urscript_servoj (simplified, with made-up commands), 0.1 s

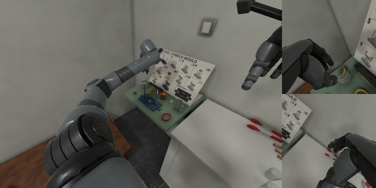R joints 113 42 -62 84 -99 98 -114, 501 68 394, 0 0 -100, 100 0 0, 96, tips 17 -13 122, 29 106 124, 6 107 125, -18 107 121. L joints 31 69 -13 82 37 -93 83, 594 607 171, 14 -7 -99, -19 -98 4, 23, tips 17 -26 124, 25 -66 125, 6 -64 125, -13 -40 67. Torso joints 626. Camera 105 66 542, 49 60 -63, 77 -64 0
right: servoj([1.9712, 0.7254, -1.0836, 1.4718, -1.7252, 1.7125, -1.9879])
right: rq_move(0)
right: set_thumb([0.017, -0.013, 0.122])
right: set_index([0.029, 0.106, 0.124])
right: set_middle([0.006, 0.107, 0.125])
right: set_ring([-0.018, 0.107, 0.121])
left: servoj([0.5469, 1.2079, -0.2272, 1.4291, 0.6514, -1.6191, 1.4467])
left: rq_move(195)
left: set_thumb([0.017, -0.026, 0.124])
left: set_index([0.025, -0.066, 0.125])
left: set_middle([0.006, -0.064, 0.125])
left: set_ring([-0.013, -0.040, 0.067])
set_torso([0.626])

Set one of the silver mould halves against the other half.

right: servoj([1.9719, 0.7268, -1.0821, 1.4749, -1.7234, 1.7142, -1.9860])
left: servoj([0.6274, 1.1582, -0.3730, 1.3046, 0.5942, -1.5978, 1.3624])
left: rq_move(204)
left: set_thumb([0.017, -0.027, 0.123])
left: set_index([0.025, -0.062, 0.124])
left: set_middle([0.006, -0.063, 0.125])
left: set_ring([-0.013, -0.040, 0.068])
